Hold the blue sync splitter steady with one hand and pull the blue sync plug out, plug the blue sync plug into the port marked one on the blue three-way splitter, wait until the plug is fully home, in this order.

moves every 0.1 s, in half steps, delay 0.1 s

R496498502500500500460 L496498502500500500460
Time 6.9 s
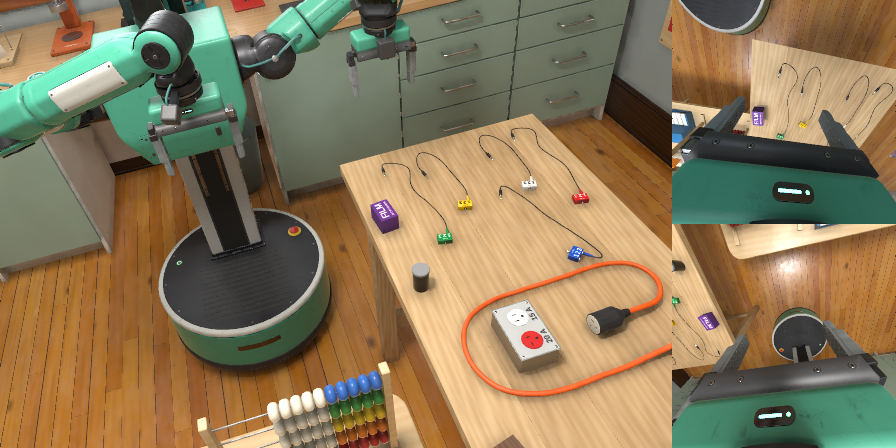C544 R427642441500600500404500473110e340619454 L505659515499600500597501526110e523617606

R501500502499498498460 L503504505500506500460
R508504503495494496460e502494504 L509516513502512499460
R520512503492490493460e501488506 L526536525504526500463e518550513
R532518506487484489471e502492504 L542554537505540502500e512550527
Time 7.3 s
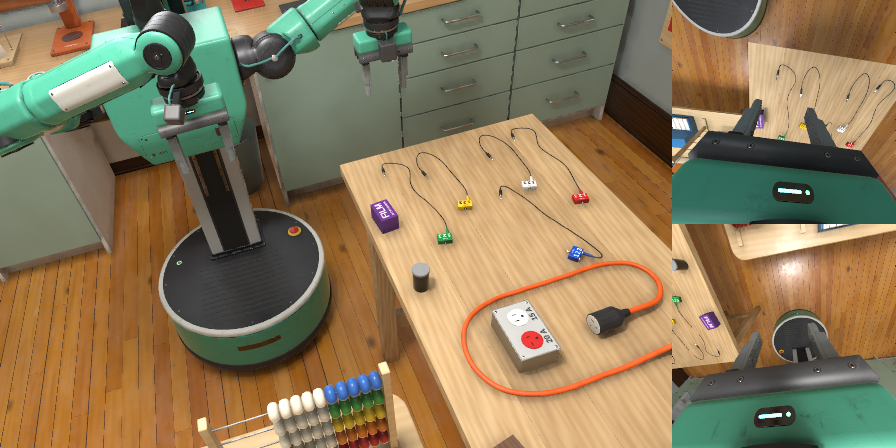C544 R430644441504600496405502468040e340617454 L509665519499600502599501511046e525623607

R539522506484480486500 L556568538507550501500e509550529
R541524505483478484500 L564574532508556498500e507544521
R543524504484476483500 L571576515507558496500e509536504
R543524504484476483500 L576572498507558496500
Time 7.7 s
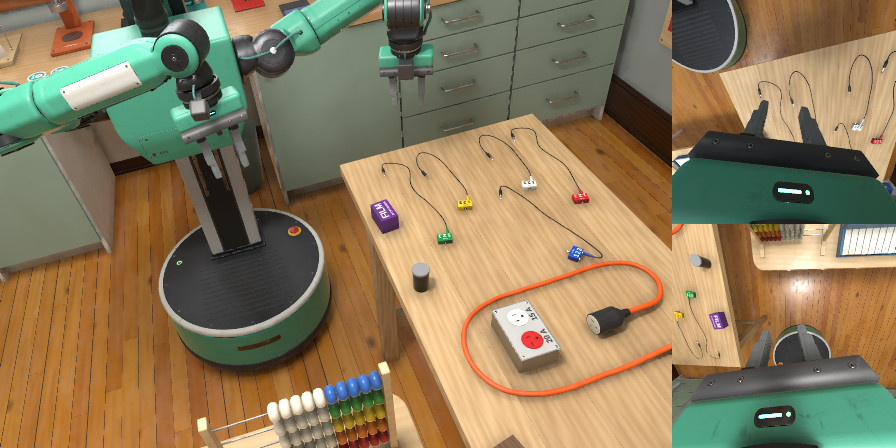C544 R440649442517598486413508452040e340619454 L524681523501600507596501470046e527632613

R544524506483478484500 L579566483509558495500
R544524506483478484500 L580560467509558495500
R544522506483478484500 L579552449506556495500
R544522506483478484500 L577544437505556493500
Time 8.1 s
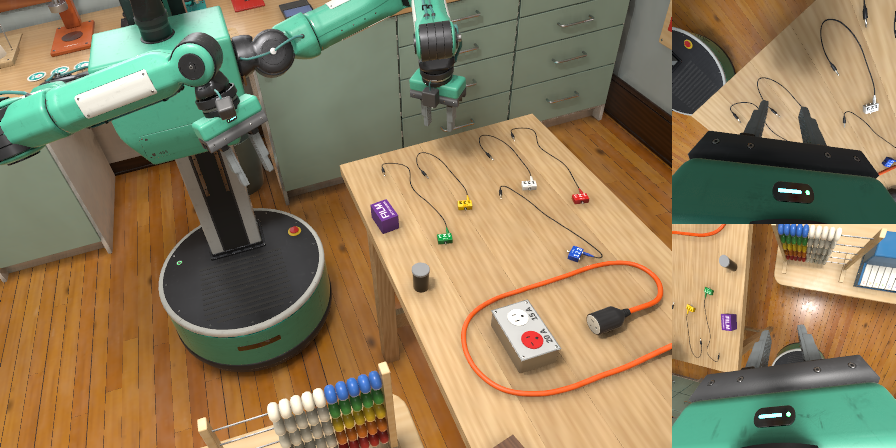C544 R450655443530592477423510437040e342623452 L541694514507599510575501433046e533645604

R545524508483476484500 L574536430505556493500e533674404
R545524508484476483500 L568530423503556494500e517644394
R543522509484478483500 L560520412503558492500e507586397
R540522508483478484500 L556516409503558489500e503544406
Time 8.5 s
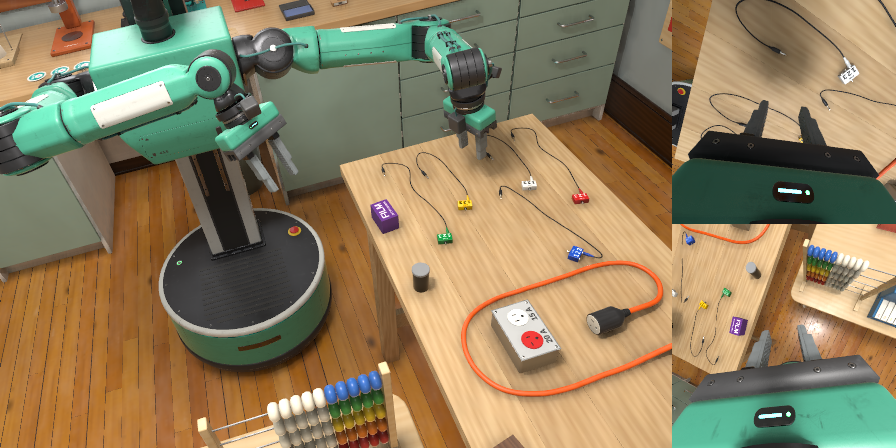C544 R460660444543586473435510425040e343628451 L554700499514599508545501411046e538673583

R543522509482476482500 L555510408502558490500e499530408
R545522508484478483500 L556508405502558490500e494530406
R545522508484478483500 L552508401500558491500e490524408
R544522511483478484500 L549506400498556492500
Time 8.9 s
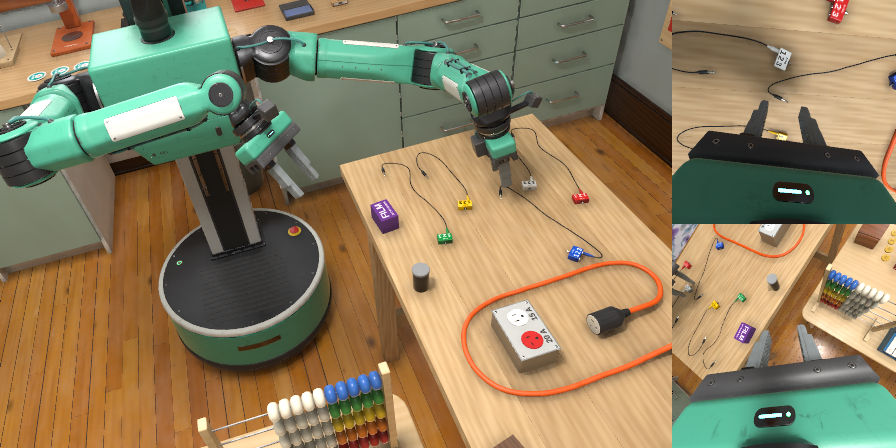C544 R470665446558577472449506414040e345634449 L566702478522598502503501400046e537679564

R540520511483478484500 L546502399497556490500
R534516509485480485500 L545500397497558490500
R526512507490486489500 L542500399495558491500
R516508505492492493500 L540500400495556491500
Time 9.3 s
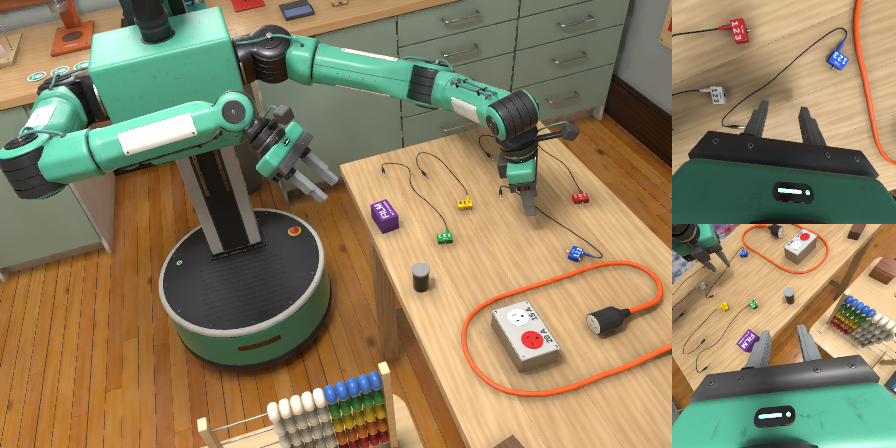C544 R478669447569568473462501407040e347639449 L575703455525596490462500408046e533679545

R507502505495496496500 L535502412496544493500
R499498503499498498500 L527504427495526496500
L519504450496512497500
L512506471
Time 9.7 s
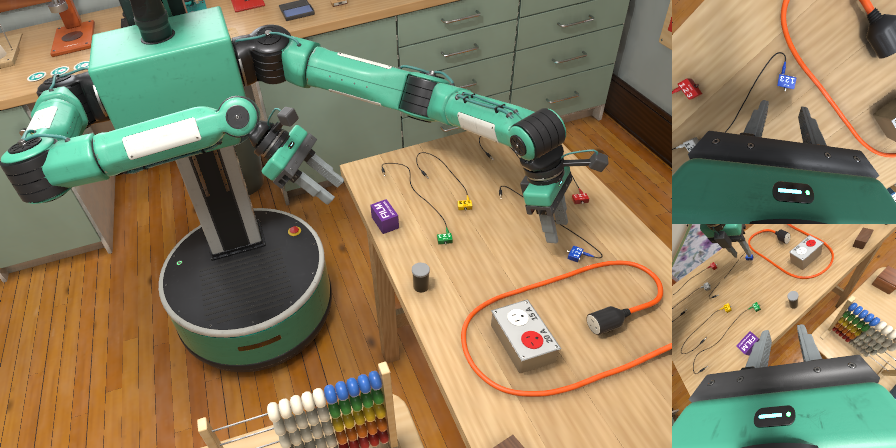C544 R479670447570566473464500407040e348640448 L582705438524595483442500419046e527675530

L506506490
L502502499
hold
R498498501
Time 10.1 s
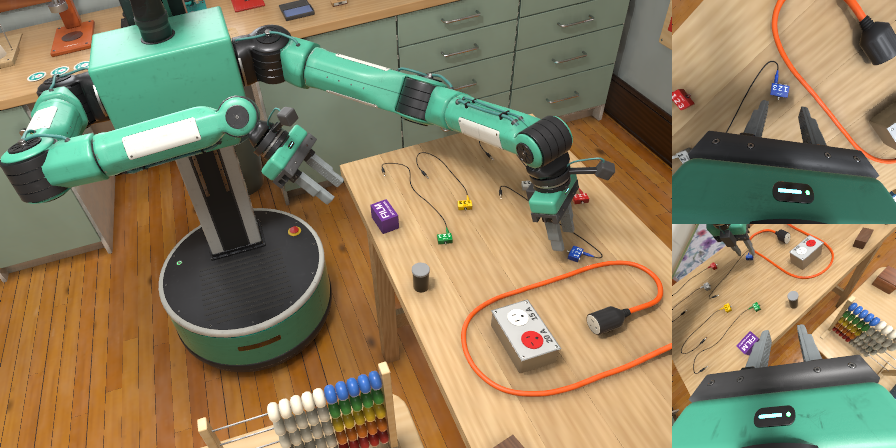C544 R479669447570566473464500407040e348640448 L583706438525595482442500419046e526675528

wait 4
L496496502
R496496505 L495494503
hold
L497494504
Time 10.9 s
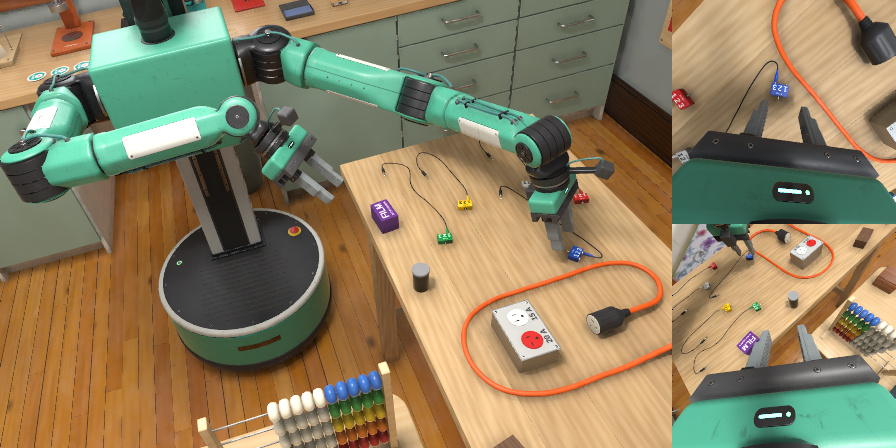C544 R479669448570566473464500407040e348640448 L582705438525595482442500419046e526675528

hold
hold
L510506502
L522516502
L524532499
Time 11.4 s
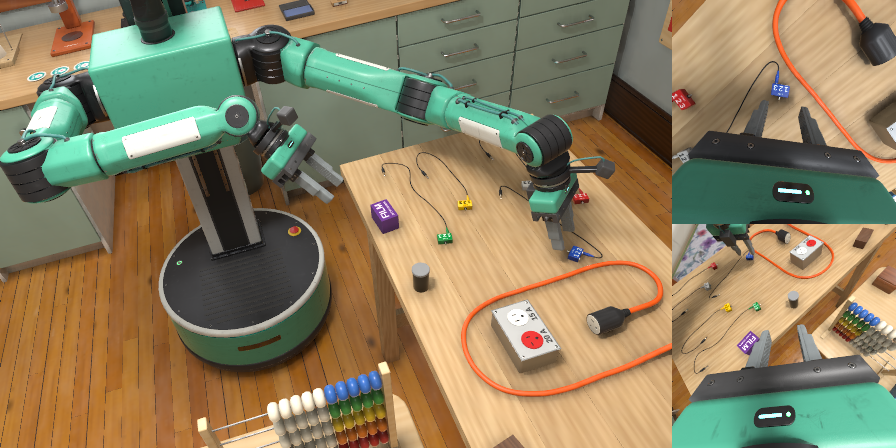C544 R479669448570566473464500407040e348640448 L585707438525595482442500419046e526675527

L518542495
L509536495
L504520498
R496496502 L500506500
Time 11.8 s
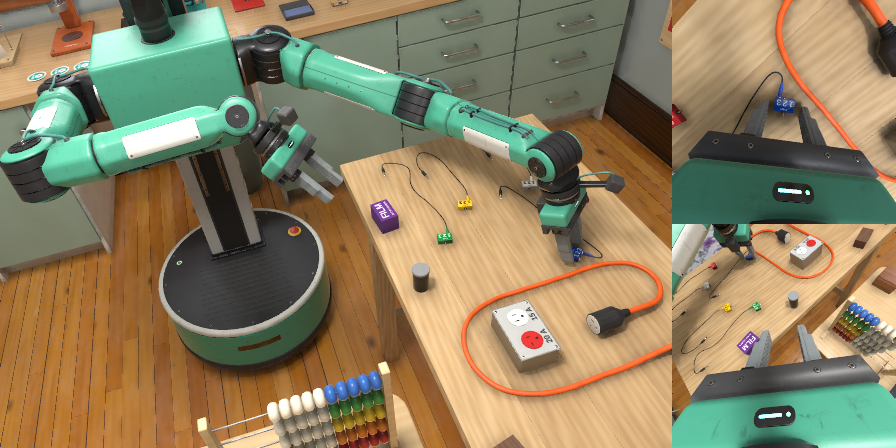C544 R479669448570566473464500407040e348640448 L588714437525595482442500419046e524676524

hold
hold
L496496502500502500460
L496496502500502500460
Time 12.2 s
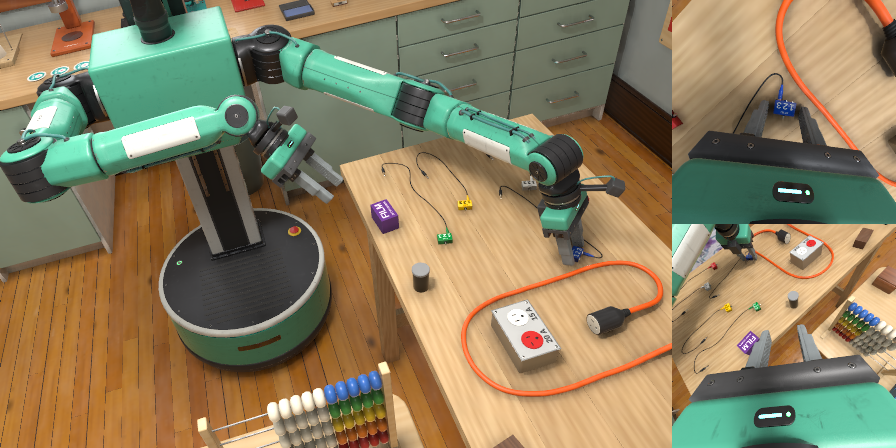C544 R479669448570566473464500407040e348640448 L589715436525595482442500419046e523676523

L496496502500500500460
hold
hold
L497498504
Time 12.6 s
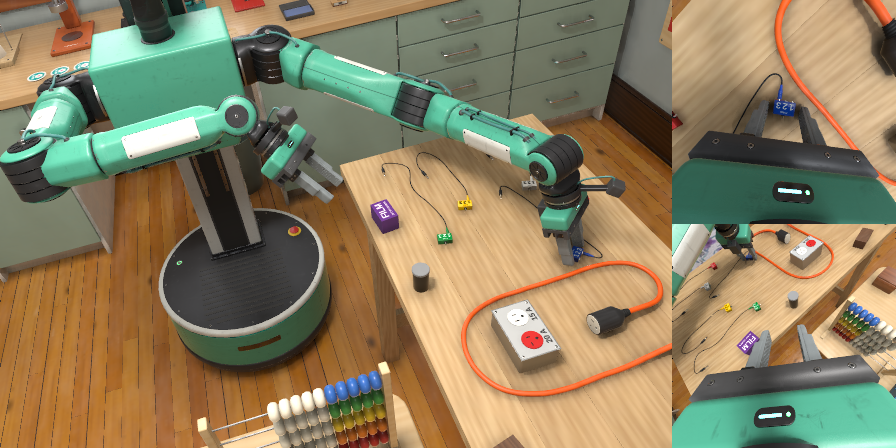C544 R479669448570566473464500407040e348640448 L589715436525595482442500419031e523676523

L497498504499500498469
hold
hold
hold
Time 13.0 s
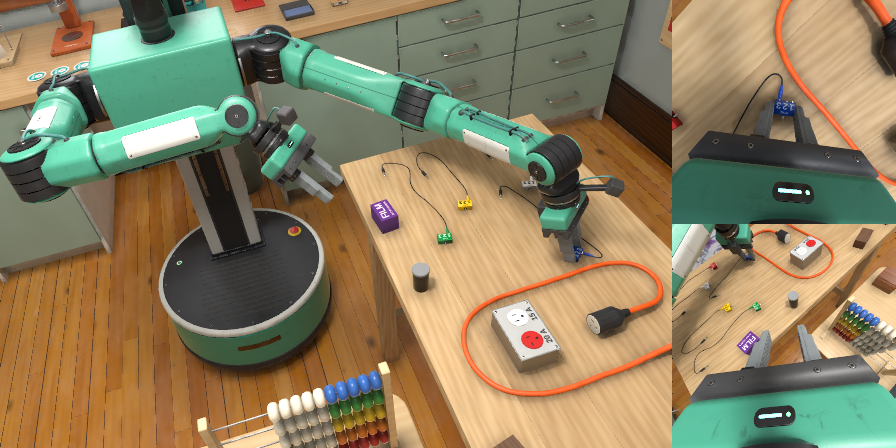C544 R479669448570566473464500407040e348640448 L589715436525595482441500419029e524676524

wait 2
L495486503
L490472503500498500500
L476458501500490500500
L465454502500480500500
L462462504500464500500
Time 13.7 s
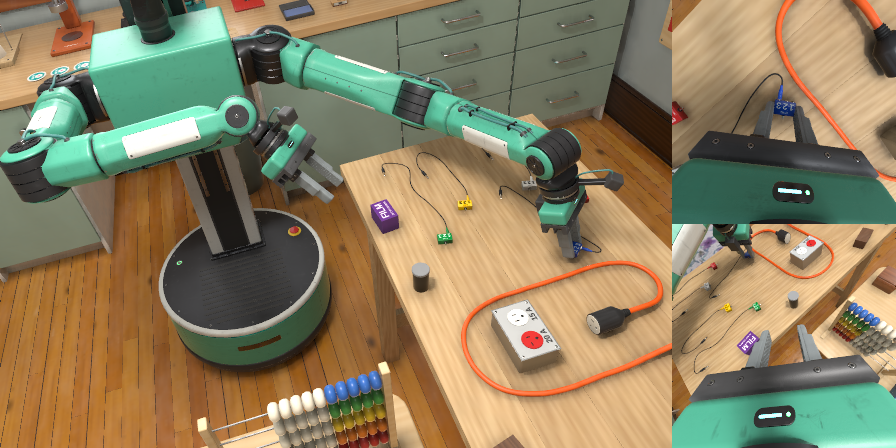C544 R479669448570566473464500407040e348640448 L585709436526595483446500416029e525675525

L464474505501452502500
L462480504501446502500
L460482505501444502500
L460484505501446502500
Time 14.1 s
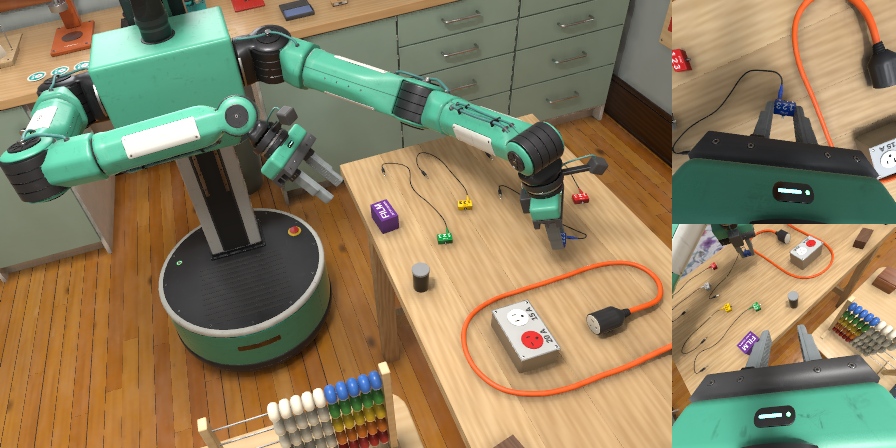C544 R479669448570566473464500407040e348640448 L578704437529595493479500402029e523675523

L459486504500446500500
L457486504500444500500
L457486504501444502500
L458488506501446502500e482490474
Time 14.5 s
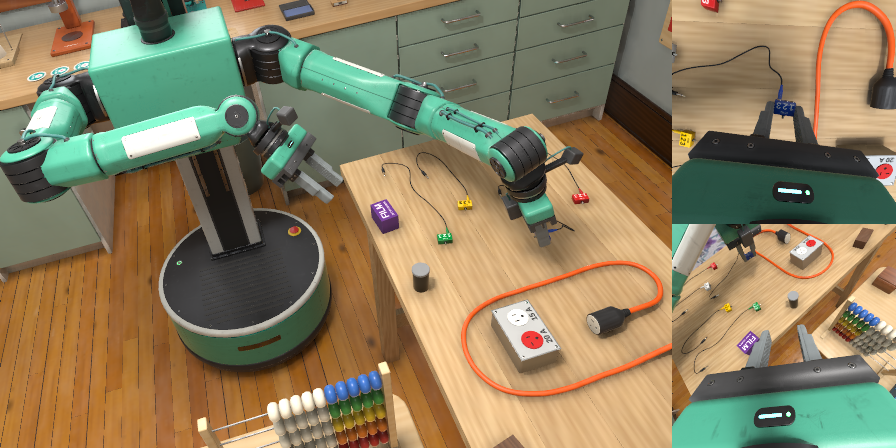C544 R479669448570566473464500407040e348640448 L569701438528596507525500403029e520675518

L455490505498446501500
L455490505498446501500
L454492504501446502500
L454490502501444502500e484480479
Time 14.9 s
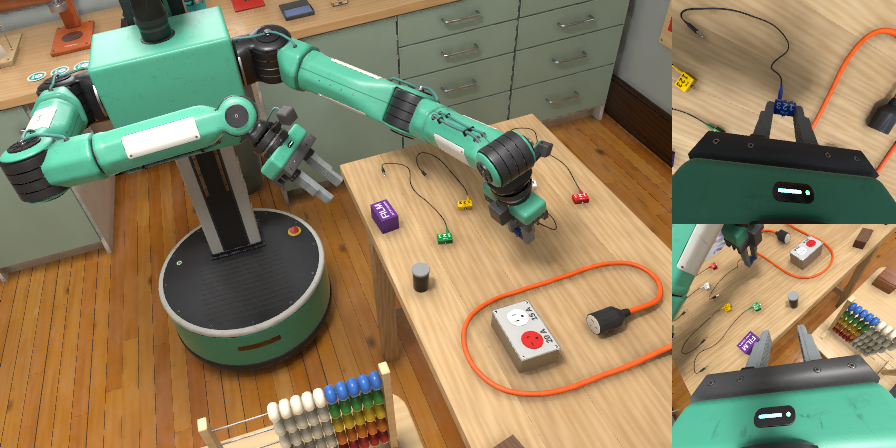C544 R479669448570566473464500407040e348640448 L561700439523596516557500418029e517674514

L456492503498444501500e502460495
L457490504498446501500e506452503
L455492505498444501500e504454500
L454492504498444501500e500464496
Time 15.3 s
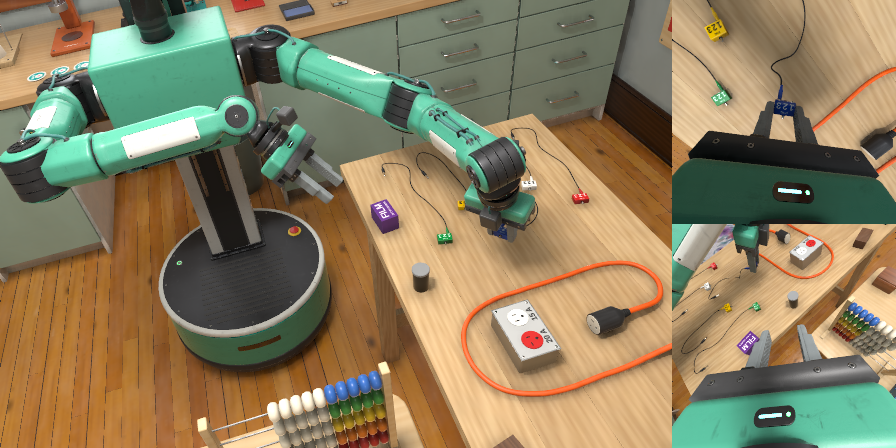C544 R479669448570566473464500407040e348640448 L550699439513596524588500453029e518666514

L454492502498446501500e498472496
L454494502498446501500e499478498
L455494501498444501500e501484497
L455494501498444501500e500490500
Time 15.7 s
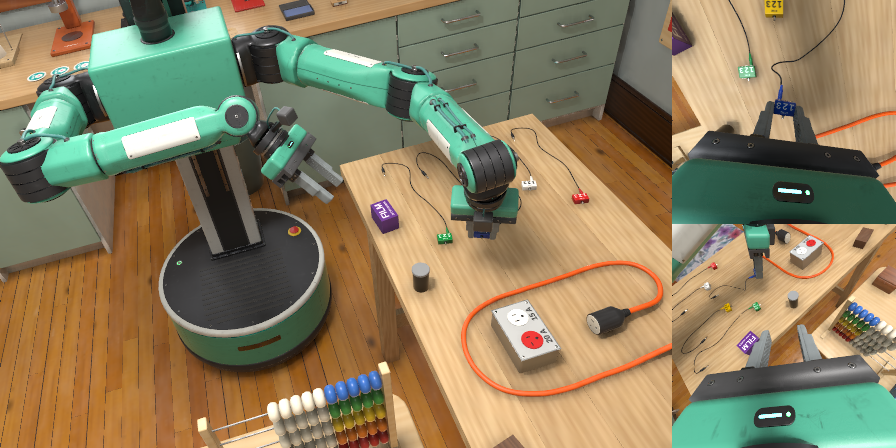C544 R479669448570566473464500407040e348640448 L541698439502596526600500492029e519661515

L455494501497444499500e503496501
L454494499497446499500e505498504
R498500501500500500482e503504501 L454496499498446501500e504492507
R504504498 L454496499498444501500e506486511
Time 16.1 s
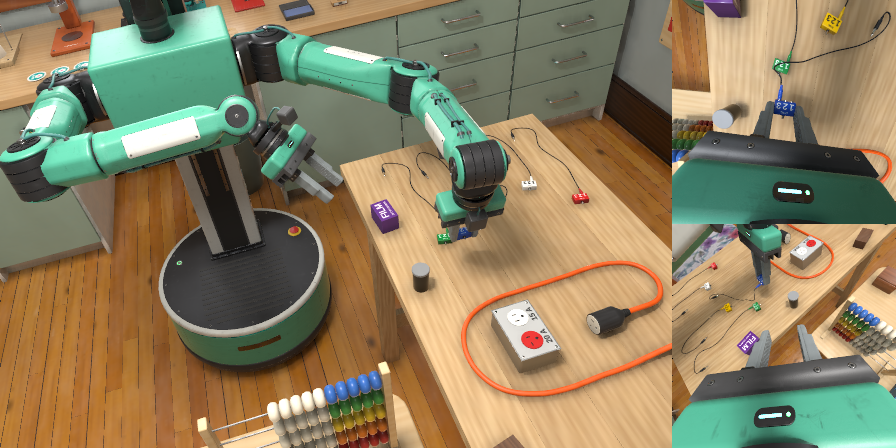C544 R479669448570566473464500407034e348640448 L531698439492597524594500533029e521659517

R513512495 L454494499497444499500e508482511
R528524492 L454494499497446499500e509482513
R538534487 L456496498498446501500e507496510
R545540483 L458496497498444501500e507506510
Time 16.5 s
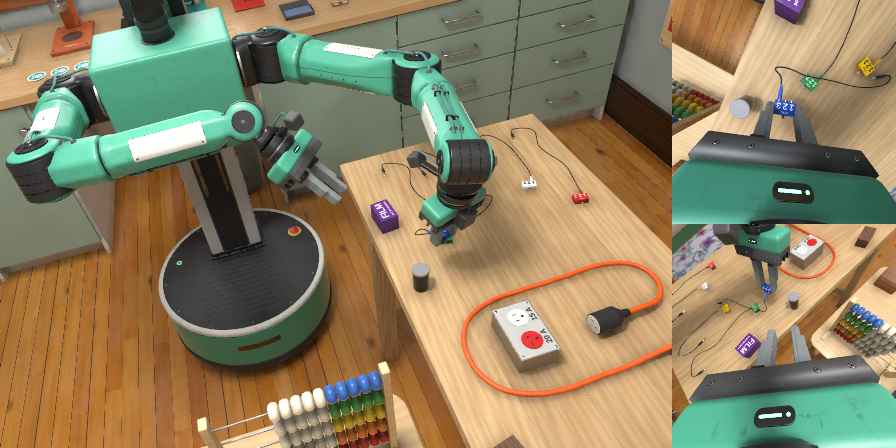C544 R483673446570566473464500407022e353643450 L523697439485597519577500564029e523656521

R547544482 L458498497499444498500e507508510
R545542483 L461496498499450498500e507504514
R546540485 L465496498499458498500
R542538485 L475496500500470500500
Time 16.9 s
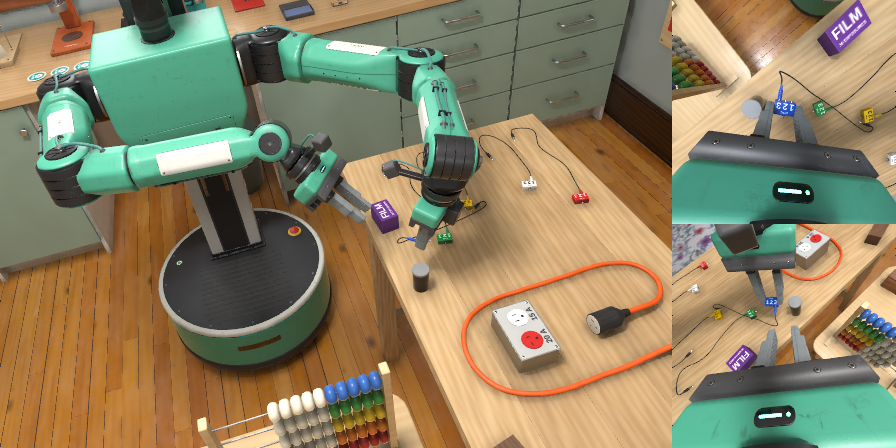C544 R494683442570566473464500407022e363649453 L515697438480597511546500589029e525657525

R534532487 L485498501498482501500
R522522491 L492498502498492501500
R514512497 L496496500500498500500
L496496500
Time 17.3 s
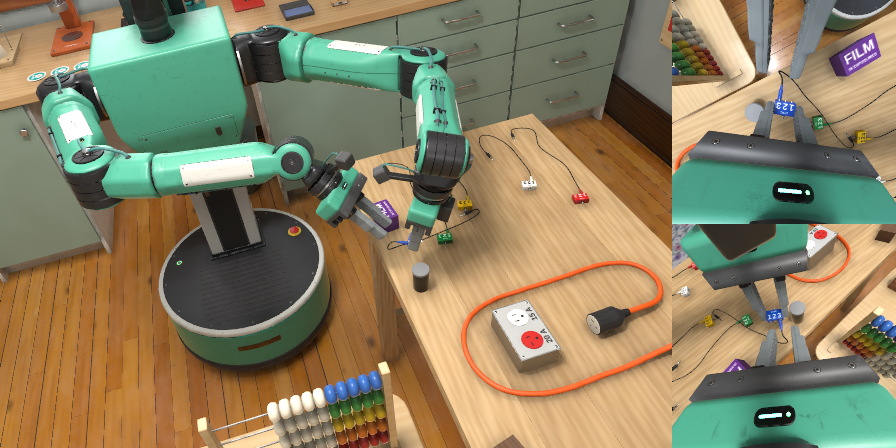C544 R501690439570566473464500407022e369653456 L512697438478597508536500593029e526658526

hold
L499498503
R498498501
hold
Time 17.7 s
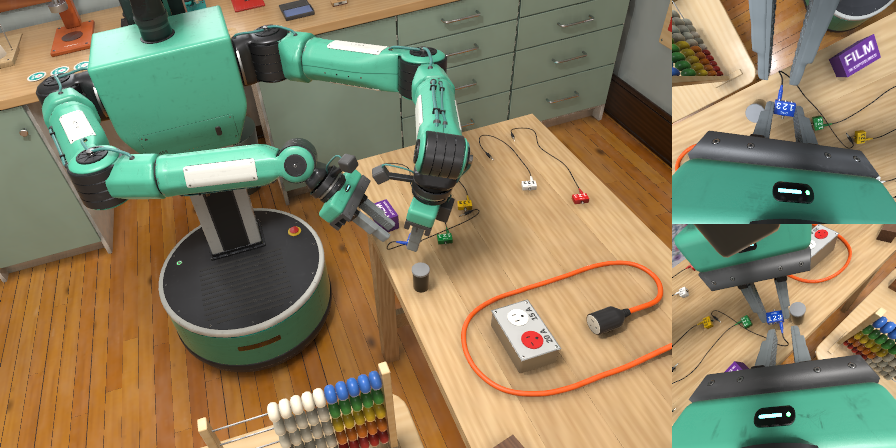C544 R502690439570566473464500407022e369653456 L512697438478597508536500593029e526658526

hold
hold
R503508505500500500496
R509520504501500502500
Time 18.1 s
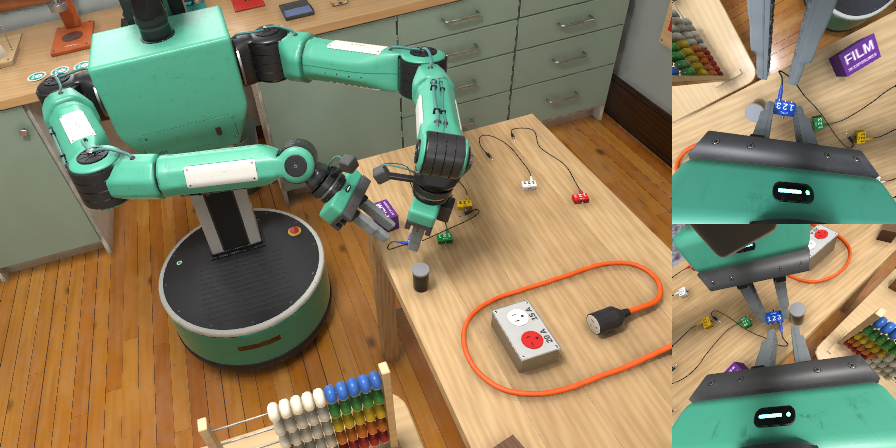C544 R502691439570566473464500407018e370654456 L512697438478597508536500593029e526658526

R517530502
R519532497501500502500
R516522496
R510510497
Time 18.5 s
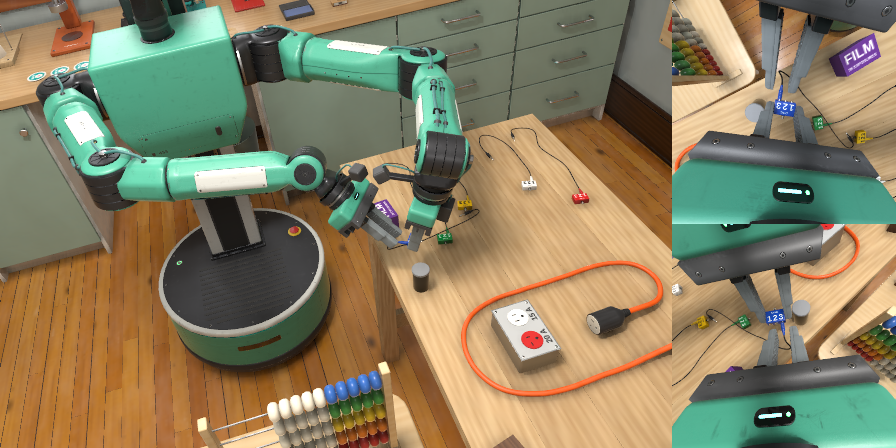C544 R506697439569567474464500407018e375658459 L512697437478597508536500593029e526658526

R503502501
R498500501
hold
R498498501500500500482
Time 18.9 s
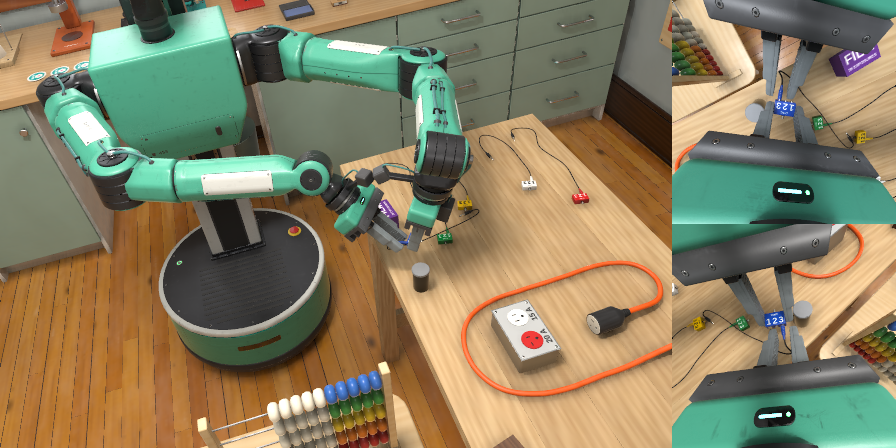C544 R507698438569567474464500407018e376658460 L512697437478597508536500593029e526658526

R496496502
R496496502
hold
hold
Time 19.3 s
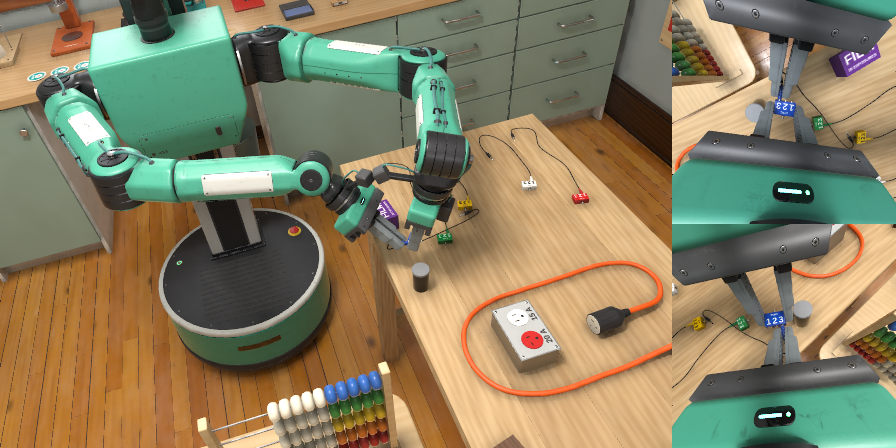C544 R507698438569567474465500407004e376658460 L512697437478597508536500593029e526658526

hold
R492498502
R487498505
R483498507
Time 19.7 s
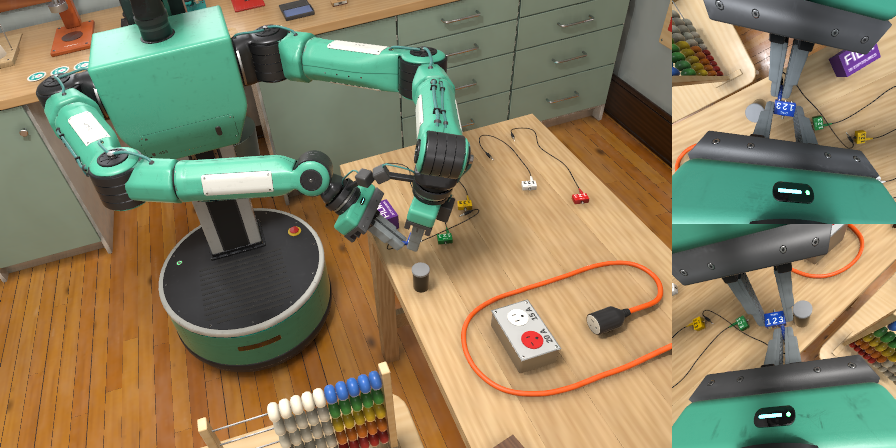C544 R507698438569567474464500407004e375658459 L512697437478597508536500593029e526658526

R484498508
R490496512
R498498517
R503498519
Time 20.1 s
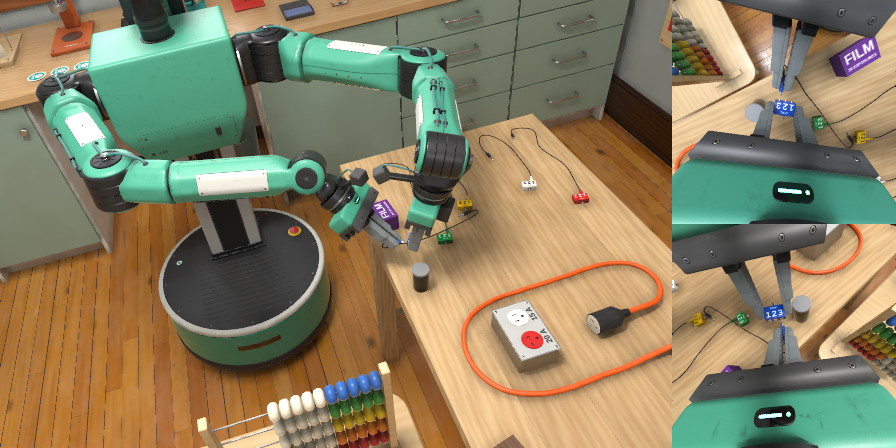C544 R505698440569567474464500407004e373657458 L512697437478597508536500593029e526658526

R506498520
R506496515
R504496507
hold
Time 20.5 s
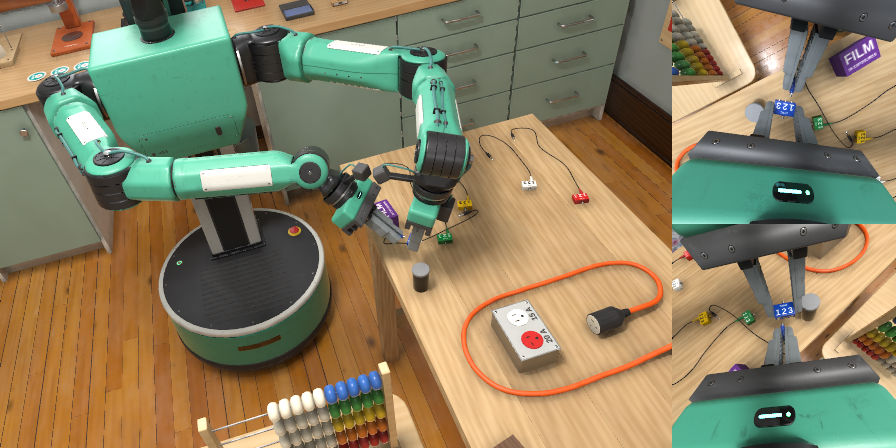C544 R506698443569567474464500407004e375657459 L512697438478597508536500593029e526658526

hold
hold
hold
hold
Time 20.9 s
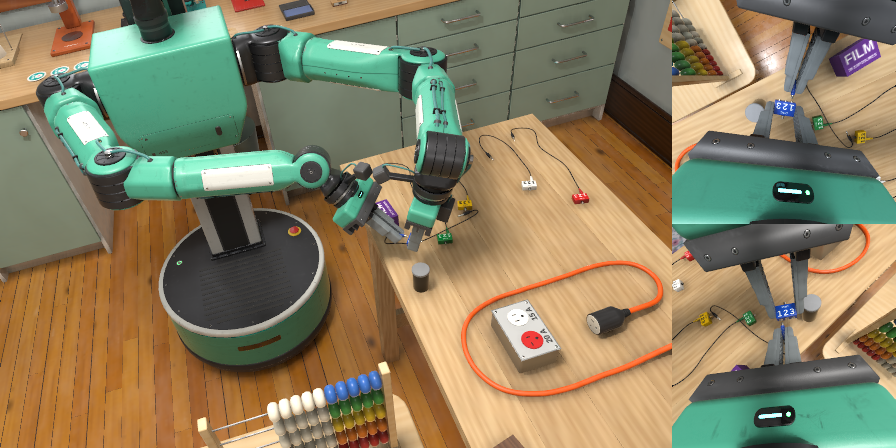C544 R507698443569567474464500407004e375657459 L512697437478597508536500593029e526658526

hold
hold
R499498503
R501498502
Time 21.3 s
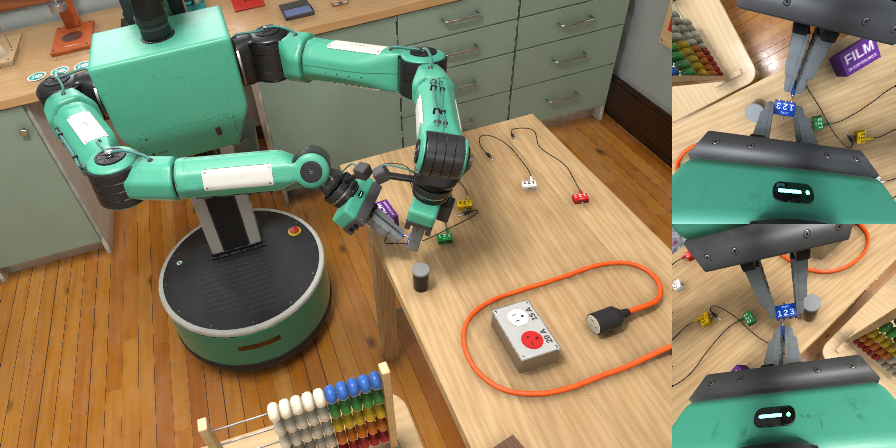C544 R507698443569567474464500407004e375657459 L512697437478597508536500593029e526658526

R504496500
R506496499
R506496499
R506496499
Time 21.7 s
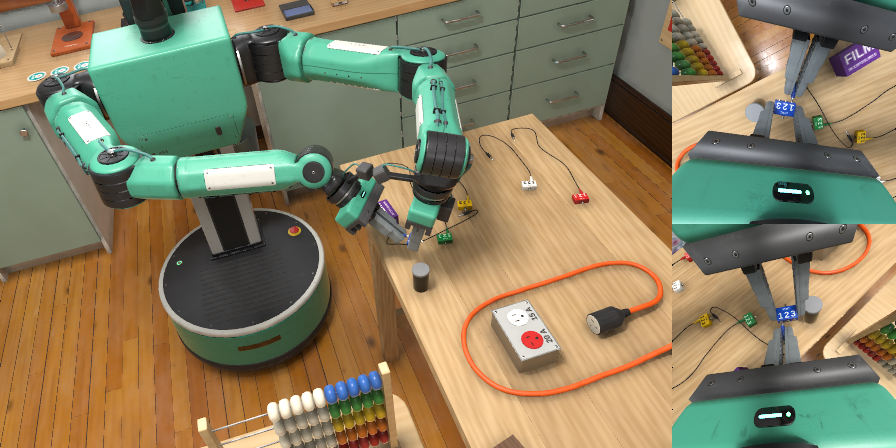C544 R508698443569568474464500407004e377658461 L512697437479597508536500593029e526658526

R506496499
R506496499
hold
hold
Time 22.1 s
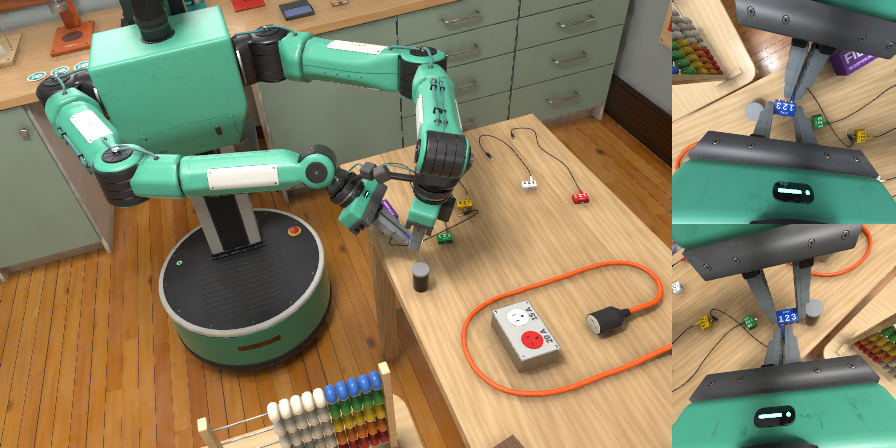C544 R510698443569568474464500407004e378658462 L513697437479597508536500593029e526658526

hold
hold
hold
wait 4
R496496502
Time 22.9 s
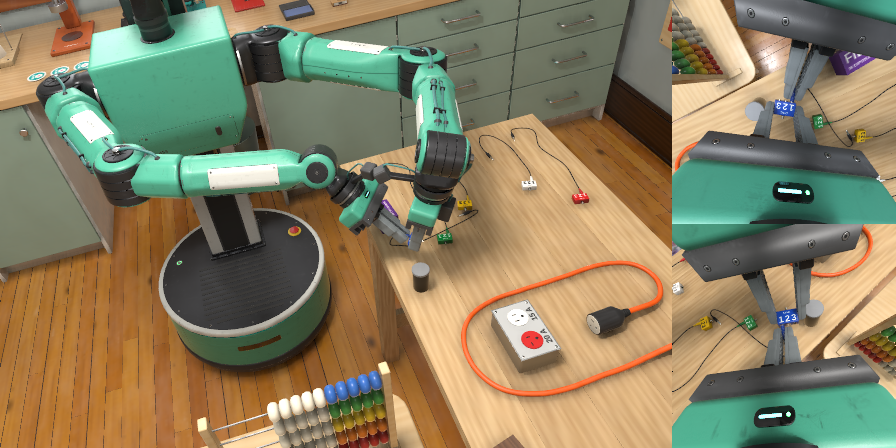C544 R510698443569568474464500407004e378658462 L513697437479597508536500593029e526658526

R494498501500500500520
hold
R496498502
hold
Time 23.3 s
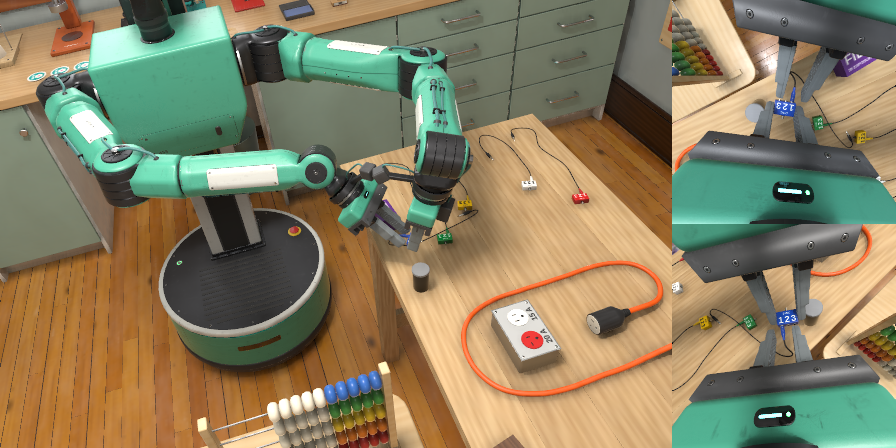C544 R509698442569568474464501407024e377658461 L512697437478597508536500593029e526658526

R495494503
R485484506
R476472510499500498506
R465454514 L500490504500506500500
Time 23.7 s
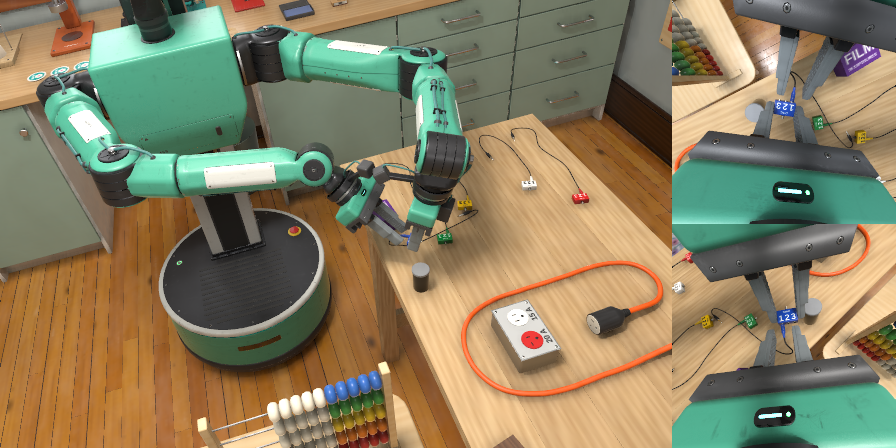C544 R506694444569567474464500407030e375656459 L512697438478597508536500593029e526658526

R456438516500500500539 L506480508500516500500
R455430517 L514468513500532500500
R457428518500500500540 L523460517501544502500
R462426518500500500540 L531456520503550501500e490472485
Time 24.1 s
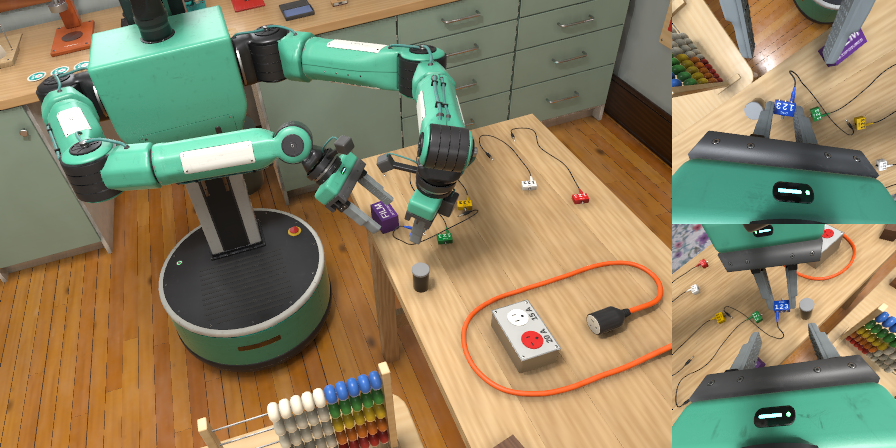C544 R498682447569567474464500407091e366646455 L516692440480597513555500583029e525655525

R465428514 L535454520503552501500e489456492
R468432512 L540456520501554502500e489450492
R473442512 L545460517500554500500e487448493
R481458508 L549468515502552499500e485454488
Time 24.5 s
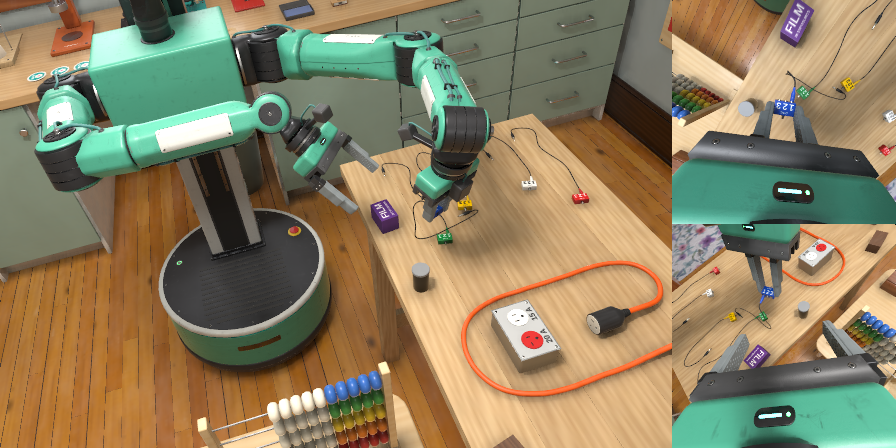C544 R491667450569567474464500407110e360639454 L526682444487597521586500551029e524645524

R488474507 L551472516502552499500e485460490
L555476514503554501500e485474488
R496494502 L557480513502554499500e488486481
L557488510502554499500e489496483
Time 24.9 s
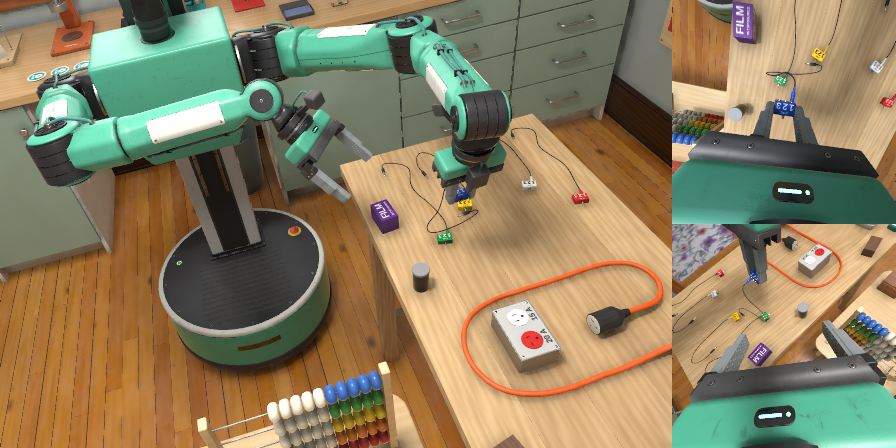C544 R490665450569567474464500407110e359637454 L537678446495596526598500519029e521639523

L558494508502554499500e489496483
L560500507502554499500
L559504505502554499500
L558510503502554499500
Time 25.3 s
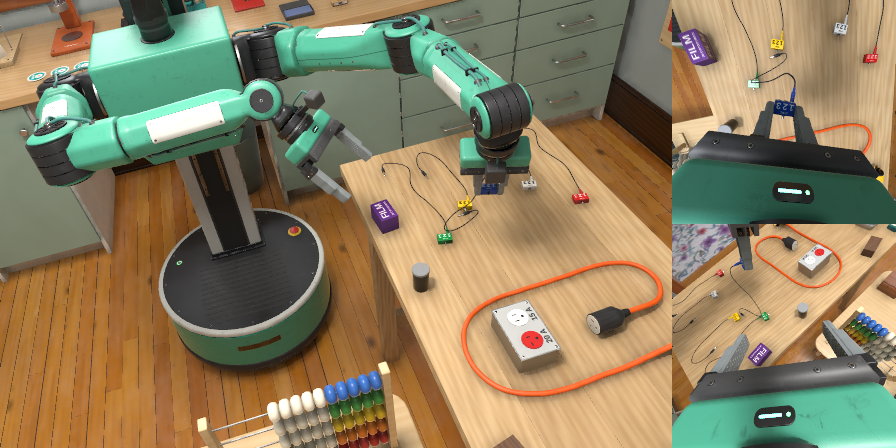C544 R490664450569567474464500407110e359637454 L552679447506596527597501474029e520638521

L556516502501554497500
L555520501501554497500
L552524500501554497500
L548530497501554497500
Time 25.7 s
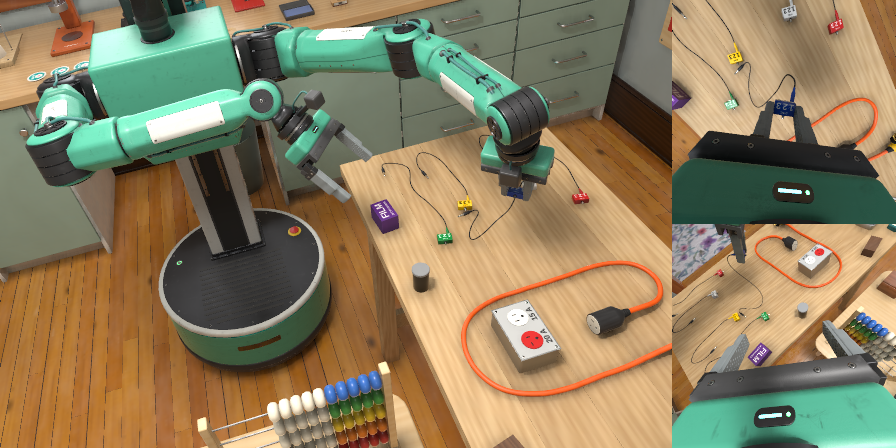C544 R490664450569567474464500407110e359637454 L563683447517596524581500442029e521641521

L546534498501554497500e505514502
L544536497502554499500e503514505
L538538496502554499500
L537544494499550498500
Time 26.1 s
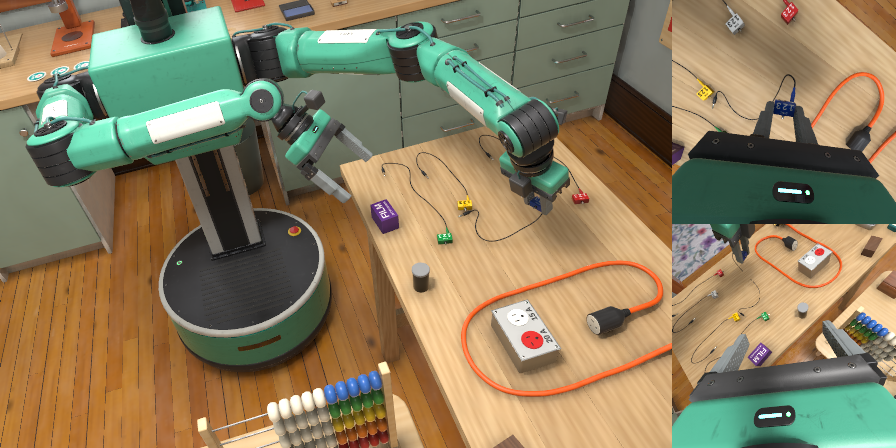C544 R490664450569567474464500407110e359637454 L573692445526595516552501414029e523644523

L535550493499544498500
L533562494499526498500
L530570493
L522566495
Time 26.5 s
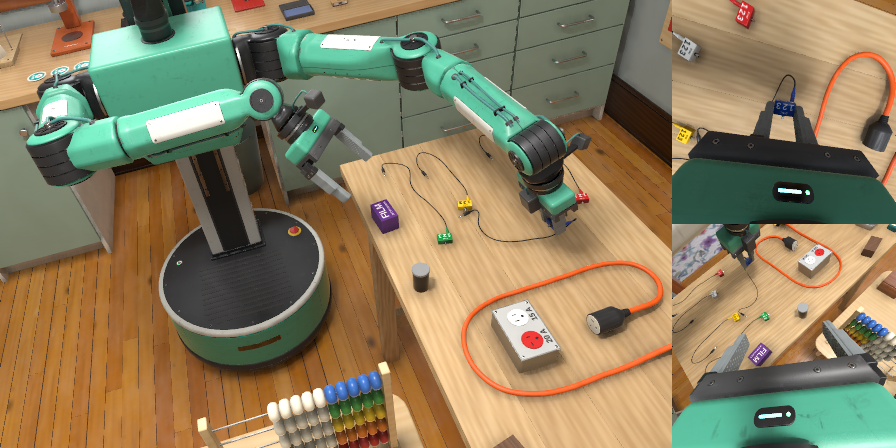C544 R490664450569567474464500407110e359637454 L582707443529595510533500406029e523651522

L514554497
L506534499
L501518502
L498506501
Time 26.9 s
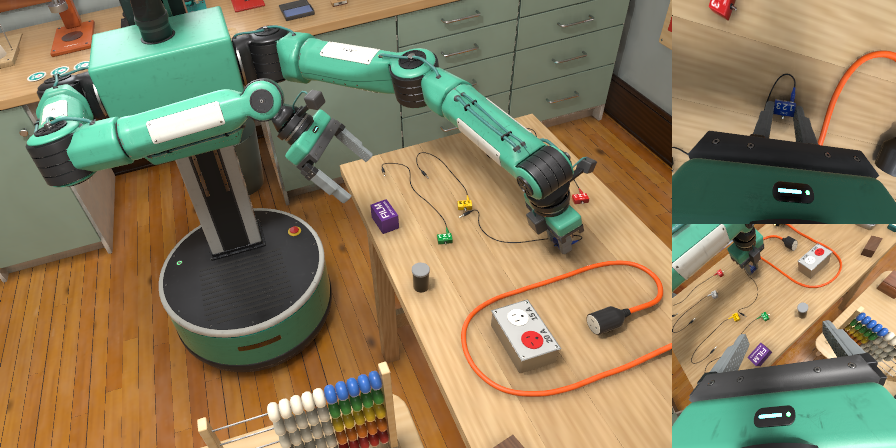C544 R490664450569567474464500407110e359637454 L584715443529595510533500406029e522656519

L496500502500502500500
hold
hold
hold
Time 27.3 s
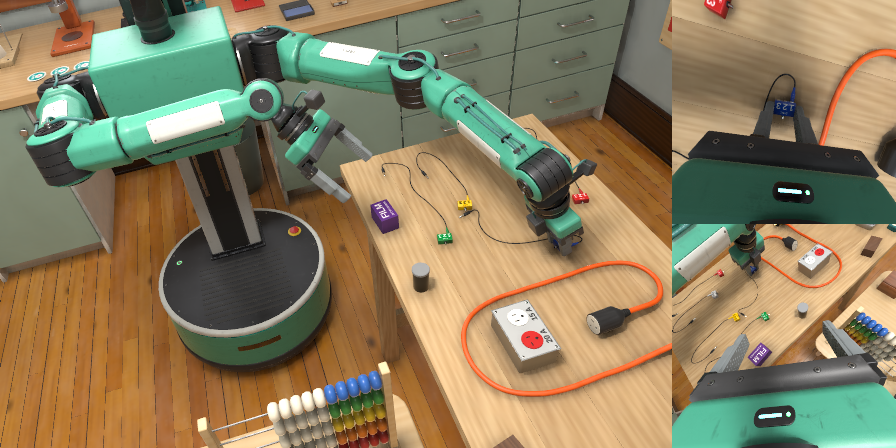C544 R490664450569567474464500407110e359637454 L584715442529595510532500405029e522656519

hold
hold
L495496503
hold
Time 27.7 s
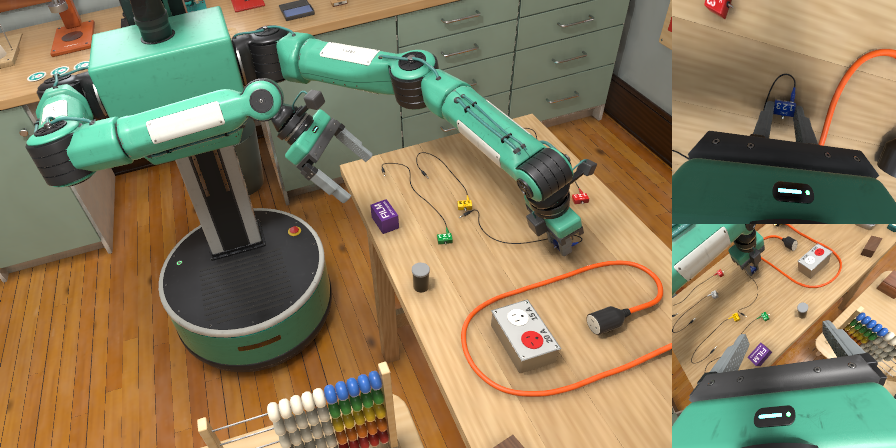C544 R490664450569567474464500407110e359637454 L584715442529595510533500405029e522656519

hold
hold
L496496502500500500517
hold
hold
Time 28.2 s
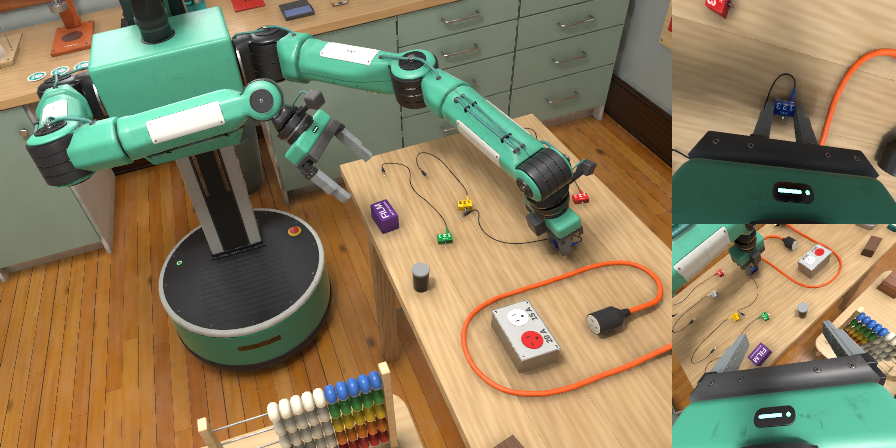C544 R490664450569567474464500407110e359637454 L584715442529595510533500405044e522656519

hold
L496488505
L493470504
L488446504
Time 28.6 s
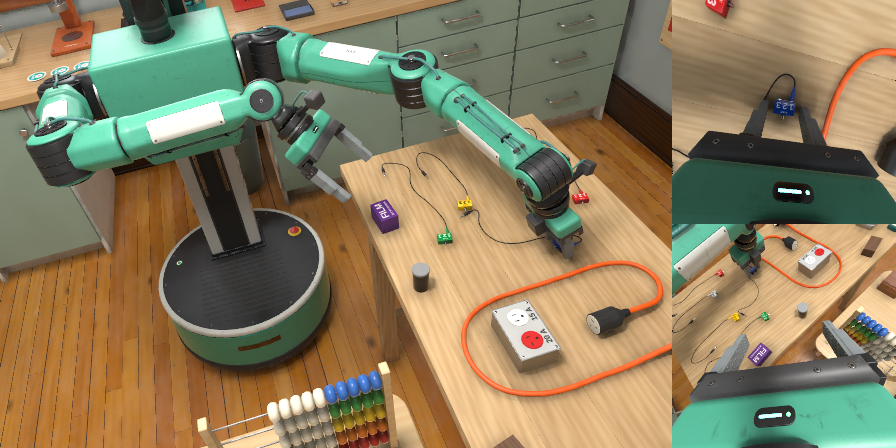C544 R490665450569568474464500407110e359637454 L583714443529595510533500405046e522655519

L485424506
L483416507500500500540
L485422506500500500540
L486440503500500500540e491470491
